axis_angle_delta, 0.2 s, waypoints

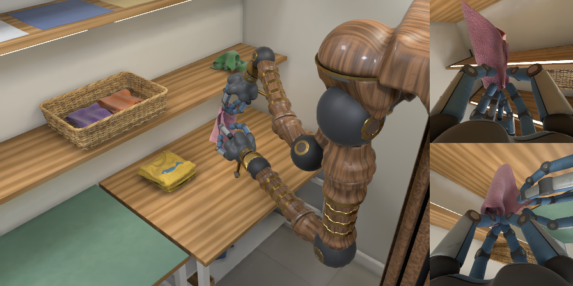R 774 -153 399, 52 10 -85, 12 98 18, 3, tips 0 -17 177, 11 -2 177, 1 5 179, -10 2 177. L 741 -109 315, 91 -41 -5, 31 78 -54, 38, tips 0 29 179, 28 0 179, 0 -29 179, -29 0 179. Base. Camera -220 915 1196, 59 -59 -55, -72 -70 -3

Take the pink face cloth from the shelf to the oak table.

right position: 0.0 0.0 0.0; rotation: 0.87 -0.16 -0.47 0.1; gripper: 0.1; thumb: 0.0 2.6 -1.8; index: -3.9 0.2 -3.2; middle: -0.1 -4.2 -3.9; ring: 4.1 -0.2 -3.4
left position: 0.4 -0.3 0.1; rotation: -0.10 -0.44 -0.89 0.1; thumb: 0.0 0.0 0.0; index: 0.0 0.0 0.0; middle: 0.0 0.0 0.0; ring: 0.0 0.0 0.0
base: 0.0 0.0 0.0
